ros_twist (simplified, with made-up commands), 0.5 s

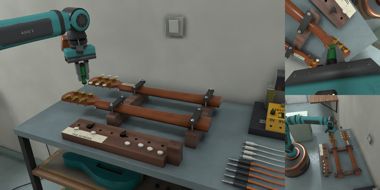R 723 -233 191, 0 0 -100, -79 62 0, 20. Base. Camera -72 -845 555, 83 37 -42, 39 -92 -4

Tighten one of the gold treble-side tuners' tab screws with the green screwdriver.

twist: {linear: {x: -0.001, y: 0.000, z: -0.006}, angular: {x: 0.00, y: 0.01, z: -2.09}}
gripper: {position: 0.000}
cmd_vel: {linear: {x: 0.000, y: 0.000}, angular: {z: 0.000}}
